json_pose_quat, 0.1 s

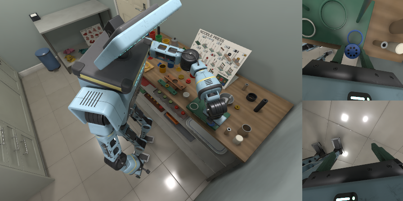R 118 -301 393, 0 0 -100, -2 -100 0, 110. L 555 -23 934, 14 21 -97, 80 -59 -1, 45. Base. Camera 365 -496 1716, -21 56 -80, 96 26 -8
{"right": {"position": [0.118, -0.301, 0.393], "rotation": [0.001, -1.000, 0.008, -0.001], "gripper": 0.110}, "left": {"position": [0.555, -0.023, 0.934], "rotation": [0.061, -0.886, -0.446, -0.111], "gripper": 0.045}, "base": [0.000, 0.000, 0.000]}

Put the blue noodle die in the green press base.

{"left": {"position": [0.575, -0.002, 0.922], "rotation": [0.076, -0.818, -0.561, -0.102], "gripper": 0.043}}
